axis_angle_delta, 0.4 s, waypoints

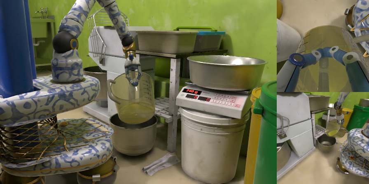R 382 -111 484, -22 -50 -84, -39 83 -39, 0, tips 0 -4 146, 7 3 146, -9 7 147. Camera -414 -1027 769, 64 72 -26, 75 -66 1

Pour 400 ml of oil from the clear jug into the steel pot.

position: -0.1 0.0 0.3; rotation: 0.74 -0.67 0.03 1.7; gripper: 2.5; thumb: 0.0 2.2 -1.5; index: -2.7 -1.4 -2.2; middle: 2.7 -1.7 -2.2
